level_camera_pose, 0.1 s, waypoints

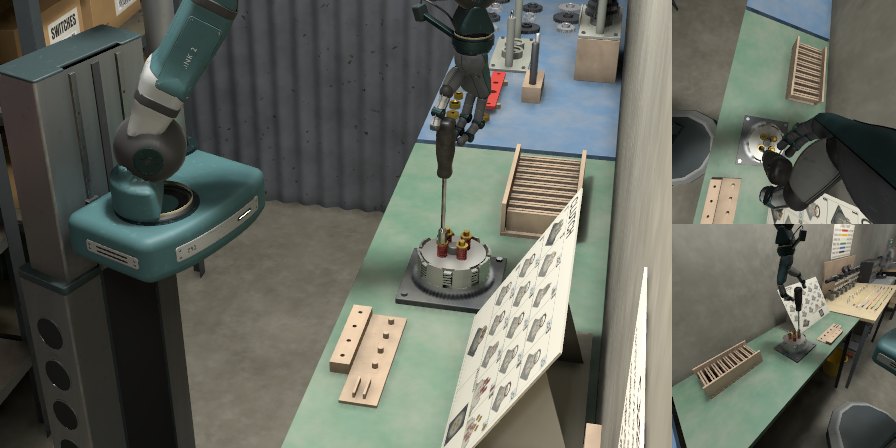R 164 740 1570, -45 80 -40, 59 60 54, 54, tips 15 13 124, 24 82 125, 6 81 125. Base. Camera 1041, -1 50 86, 100 2 0
R541685643455580460559560554054t500500500i500500500m500500500 B500500500

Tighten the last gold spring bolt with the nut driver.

R541685643469580448540560569054i500501500
